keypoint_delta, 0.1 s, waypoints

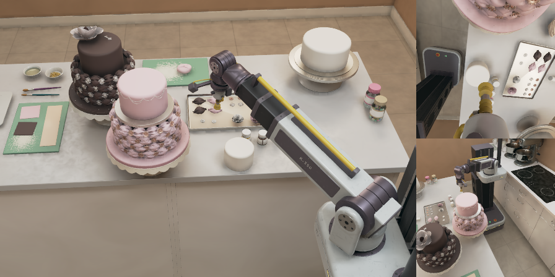R 30 1110 1314, -8 99 8, -47 -10 88, 40. Camera 1374, 0 69 72, 100 0 0

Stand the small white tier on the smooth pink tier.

R560581502502500502502500502
